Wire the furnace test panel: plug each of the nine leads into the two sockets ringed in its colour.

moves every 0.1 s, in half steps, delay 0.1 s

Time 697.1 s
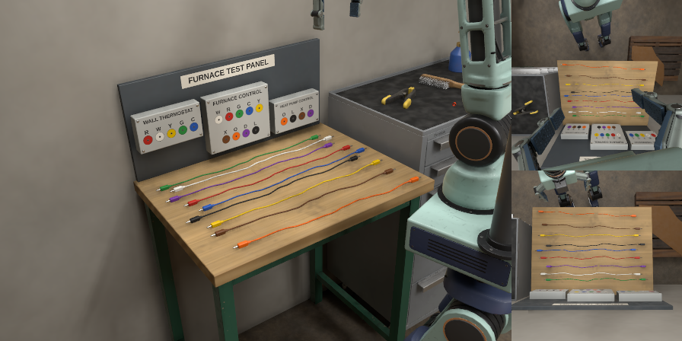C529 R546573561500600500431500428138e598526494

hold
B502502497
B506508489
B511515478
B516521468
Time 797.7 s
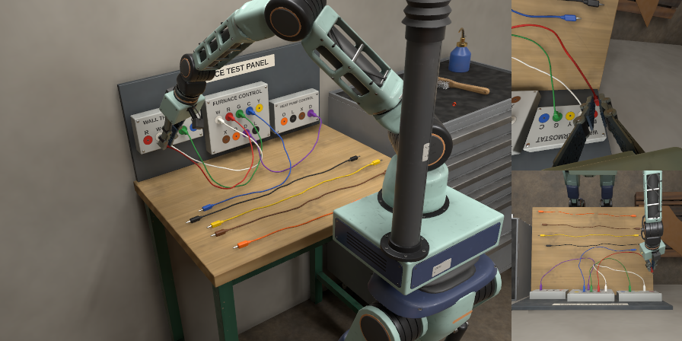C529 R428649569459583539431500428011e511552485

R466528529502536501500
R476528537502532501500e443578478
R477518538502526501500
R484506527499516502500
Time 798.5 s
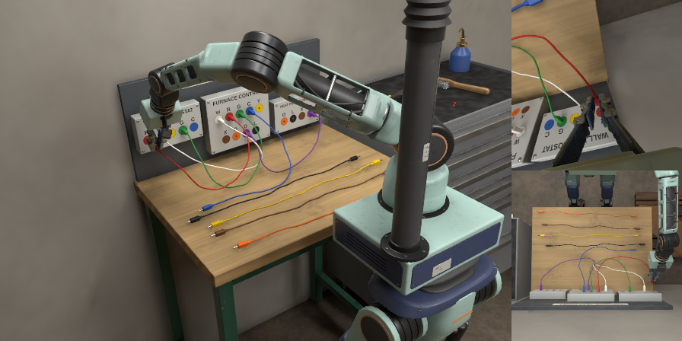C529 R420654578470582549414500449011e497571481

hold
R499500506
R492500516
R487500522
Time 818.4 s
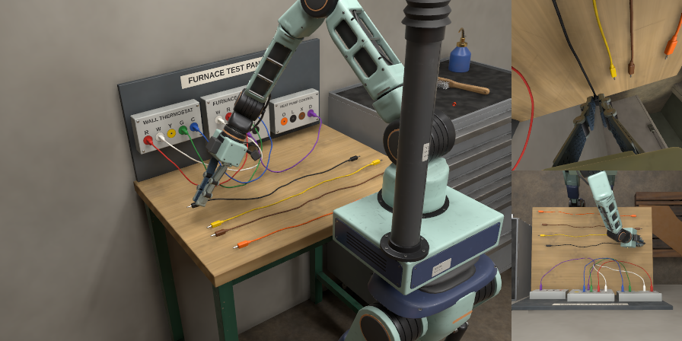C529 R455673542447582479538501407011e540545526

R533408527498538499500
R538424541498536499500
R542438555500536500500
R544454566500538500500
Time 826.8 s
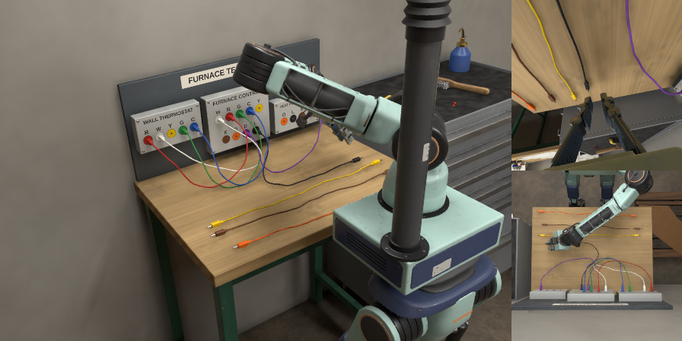C529 R563675610548582532445500583021e496585513

R529528490500516500500e499526518
R515514495500508500500e501510510
Re501502503
hold
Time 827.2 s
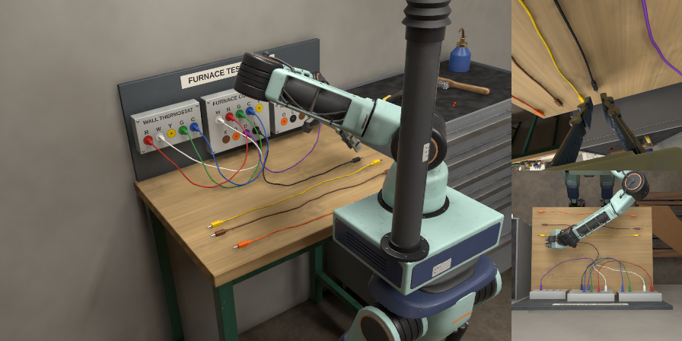C529 R567679608550582528452500587021e496589515

hold
R500518500
R500536500
R499544502
R499540502
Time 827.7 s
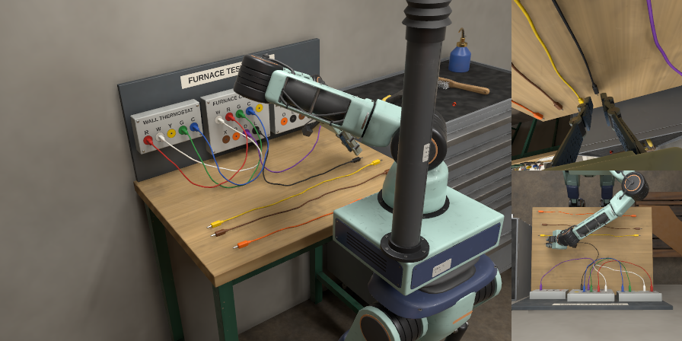C529 R567684608550582528451500587021e496592517

R500534500
R498524499
R498512499
hold
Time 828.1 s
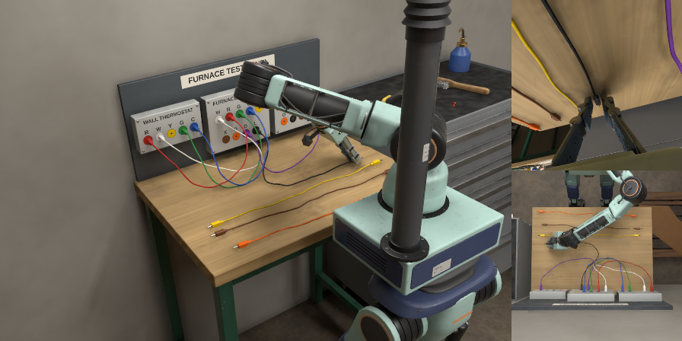C529 R567690608550582528451500587021e496595518

hold
R500508500499500502490
R500508500499500502490
R500508500500500500490
R499506502500500500483
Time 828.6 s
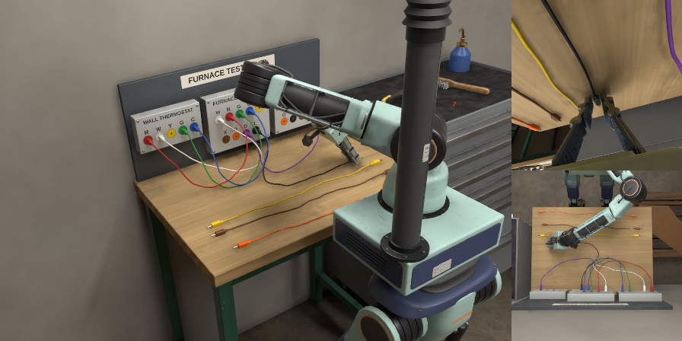C529 R567690608550582528451500587012e496595518

hold
hold
hold
hold
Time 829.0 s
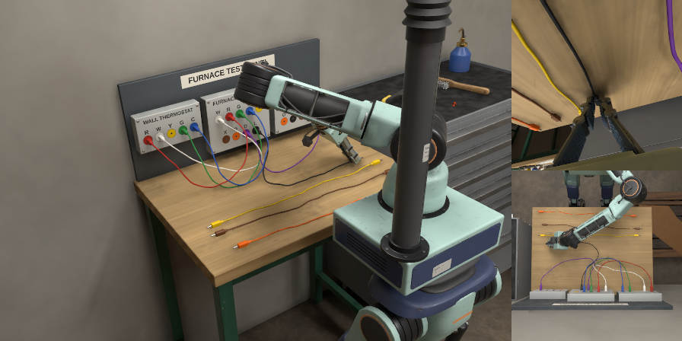C529 R567690608550582528452500587011e496595518

R498492499499496502500
R499466497499492502500
R500440496500484500500
R501432494500472500500e517418471
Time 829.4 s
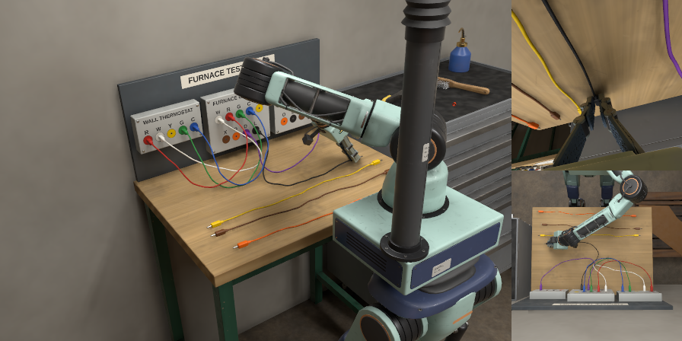C529 R567685608548582530448500585011e497586516

R496438500500464500500e530408474
R489444507500462500500e540406480
R480454518500462500500e547414491
R474462529501462498500e555424502
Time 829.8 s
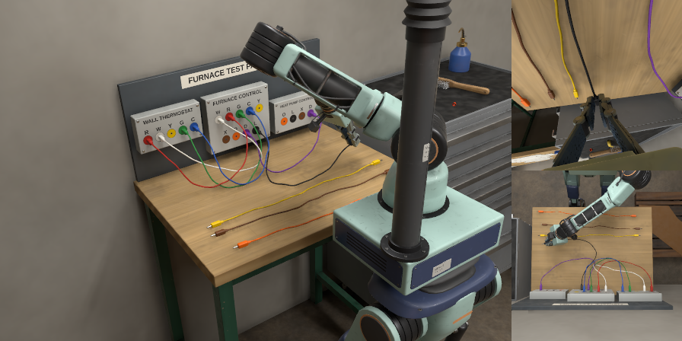C529 R565672609538582542427499568011e506566512

R471472534499462497500
R467478536500462500500
R467480539501462503500
R467482539501462503500
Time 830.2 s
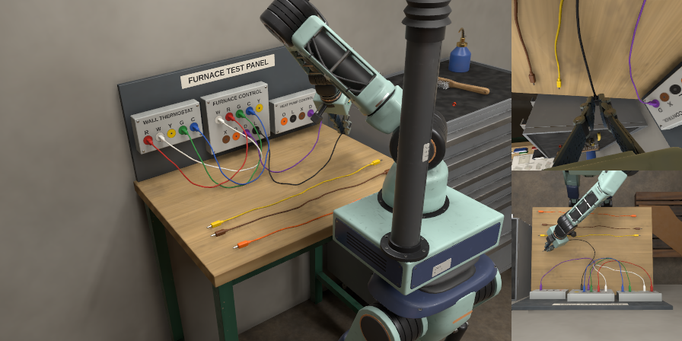C529 R559666616526582552410500544011e520552516

R469486537500462500500
R466486538500460500500
R466488538499462502500
R466490541501462503500
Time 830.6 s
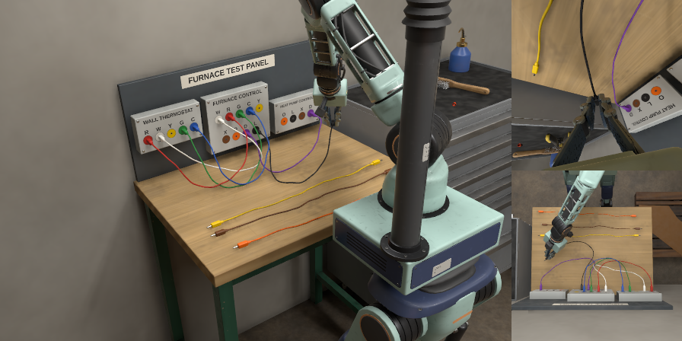C529 R552663625510582557401501516011e538544523

R465496540501462503500
R465498540502460501500
R465506540500460500500
R464514541499462502500
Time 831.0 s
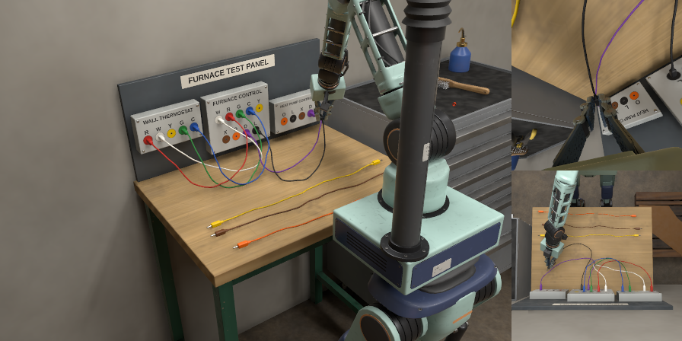C529 R544662634493582557401501486011e556543533

R465524540499462502500
R467534539501460503500
R471540534501466503500
R476542528501474503500
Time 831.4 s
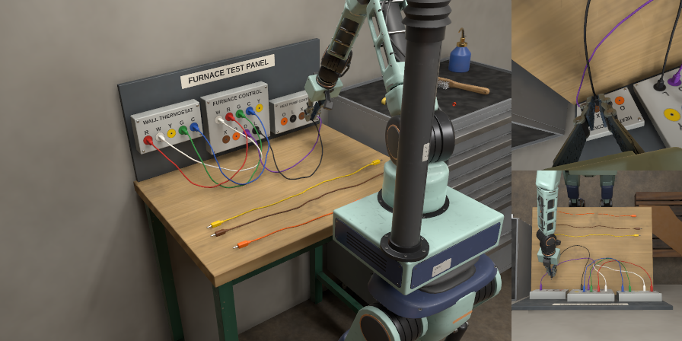C529 R537668643477582553409501459011e570551545

R484534516499482502500
R494518506
R498506499500498500500
hold
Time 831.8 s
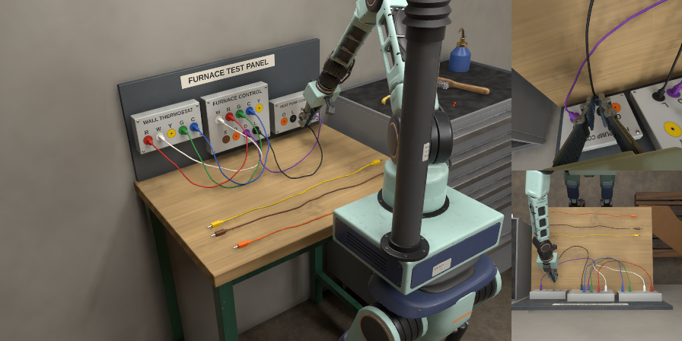C529 R534673646470582550414500449011e574556550

hold
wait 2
R500502500
hold
hold
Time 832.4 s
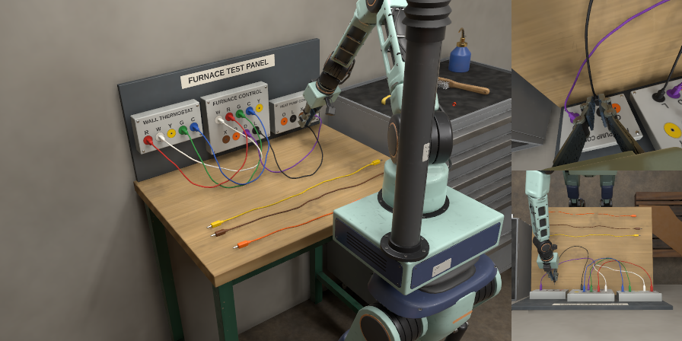C529 R534673646470582550414500449011e574556550

hold
R494500510
R487498518
R485500521
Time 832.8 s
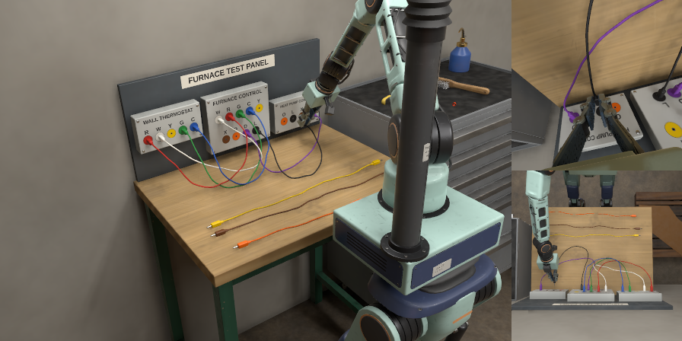C529 R533673648470582550414500449011e572557551

R485498521
R490498517
R493500512
R494502510
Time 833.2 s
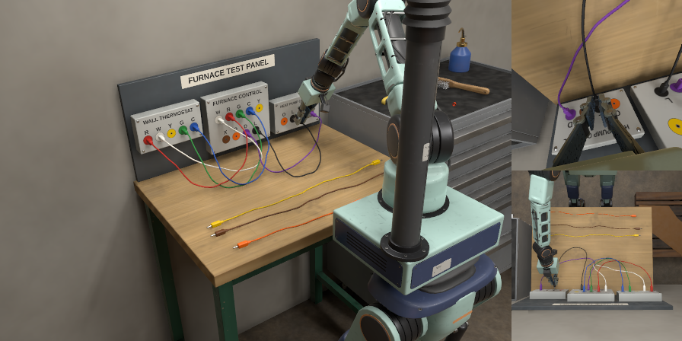C529 R530673652471582550414500449011e569559552

R494500510
hold
hold
R496500502
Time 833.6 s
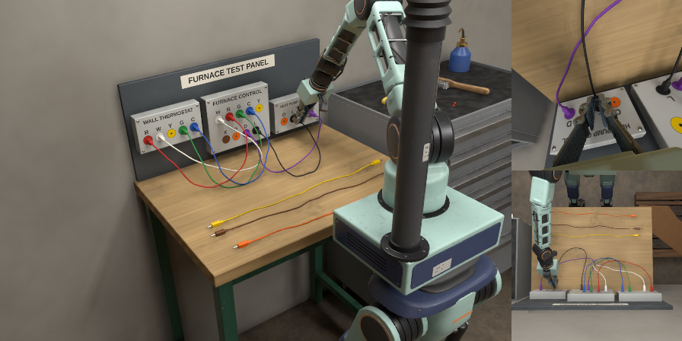C529 R530673653471582549414500449011e567560553

R496500502500500500500
hold
hold
R494500510
R490502517502500501500
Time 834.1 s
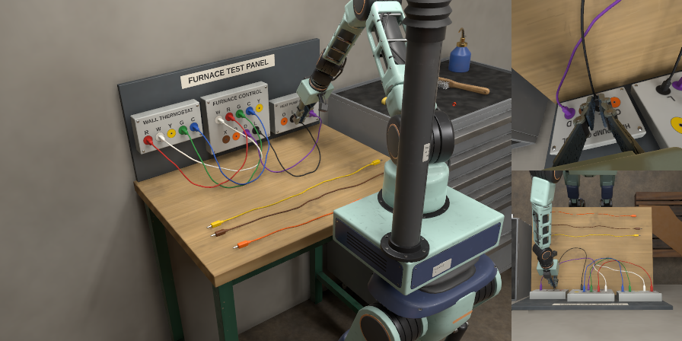C529 R530673653471582549414500449011e567560553

R487502522503500502500
R484500523
R484500523
hold
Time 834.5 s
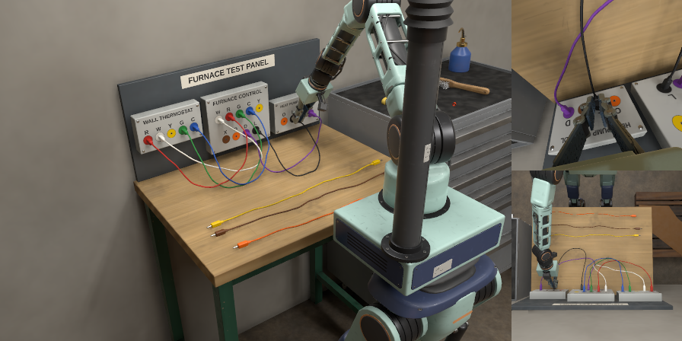C529 R528673655471582549414500449011e565562554

hold
R496502507
R501502498503500499500
R500500496
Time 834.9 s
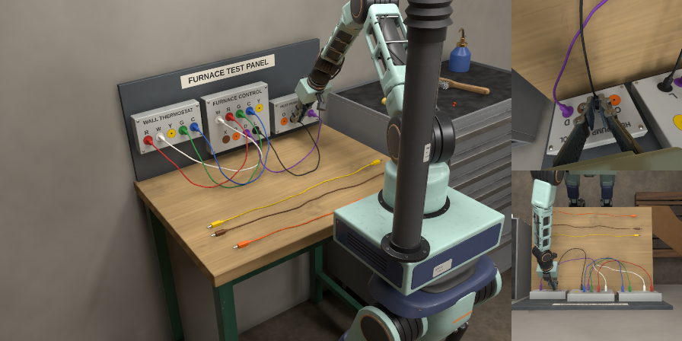C529 R528673655471582550414500449011e566561553

R500500496500500500500
hold
hold
R499500497498500499510
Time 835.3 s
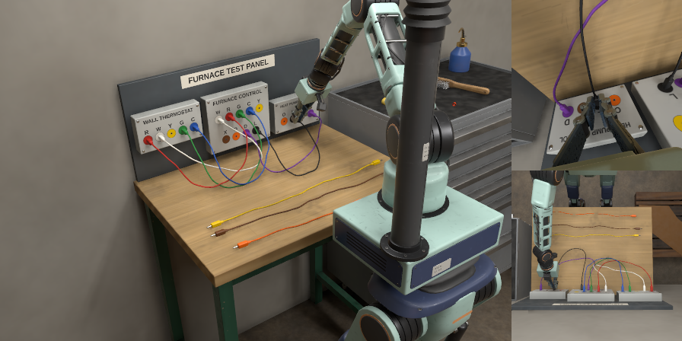C529 R528673655471582550414500449011e566561553

hold
hold
R503500499
R508490491
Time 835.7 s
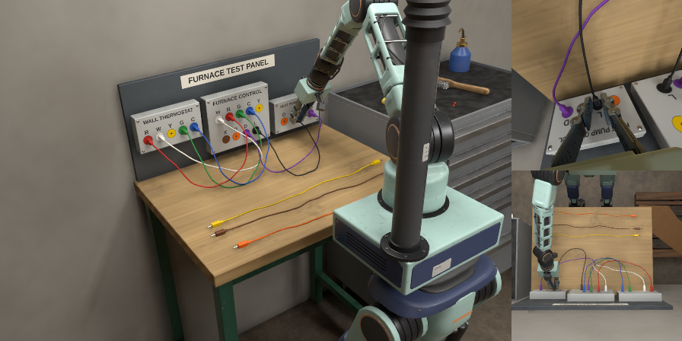C529 R528673655471582549414501449021e565561553

R516470477
R526458464502508501500
R536464456499522502500
R539480454499532502500
